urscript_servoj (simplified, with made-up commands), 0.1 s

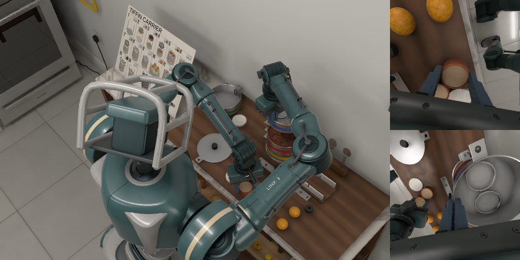R joints 104 7 -101 72 105 -86 -20, 510 7 232, 2 -1 -100, 99 -13 2, 2. L joints 88 8 -112 104 82 -68 -23, 343 -27 42, 0 -1 -100, -86 51 -1, 49. Torso joints 385. Base. Camera -217 -587 1378, 36 51 -78, 74 -67 -10
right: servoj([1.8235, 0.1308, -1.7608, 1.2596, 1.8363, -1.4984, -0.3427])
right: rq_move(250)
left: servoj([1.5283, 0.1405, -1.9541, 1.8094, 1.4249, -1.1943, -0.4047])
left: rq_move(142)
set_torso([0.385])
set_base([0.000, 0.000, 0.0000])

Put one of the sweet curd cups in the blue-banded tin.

right: servoj([1.8181, 0.1337, -1.7635, 1.2710, 1.8282, -1.4902, -0.3345])
right: rq_move(255)
left: rq_move(165)
set_base([0.000, 0.000, -0.0001])
